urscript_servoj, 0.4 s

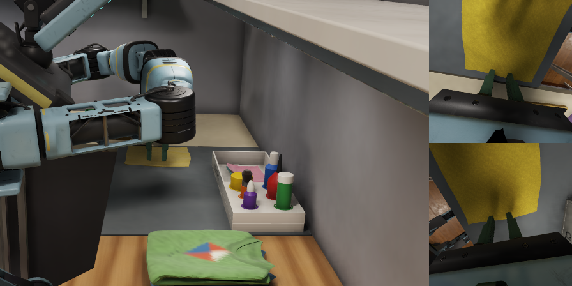R joints 133 -5 -85 86 95 -95 11, 447 113 806, -1 0 -100, 99 -17 -1, 26. L joints 132 56 -83 119 97 -98 -37, 471 254 809, 0 0 -100, -99 17 0, 26. Torso joints 219. Base. Camera 241 -1248 1239, 24 93 -28, 97 -24 5
servoj([2.3173, -0.0891, -1.4792, 1.4964, 1.6540, -1.6654, 0.1947]) # right
rq_move(194) # right
servoj([2.3043, 0.9759, -1.4536, 2.0697, 1.6862, -1.7076, -0.6391]) # left
rq_move(196) # left
set_torso([0.219])
set_base([0.000, 0.000, 0.0000])

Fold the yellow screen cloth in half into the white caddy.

servoj([2.2894, -0.0863, -1.4989, 1.5051, 1.6299, -1.6455, 0.2026]) # right
servoj([2.2669, 0.9778, -1.4678, 2.0804, 1.6468, -1.6766, -0.6351]) # left
set_base([0.000, 0.000, 0.0002])
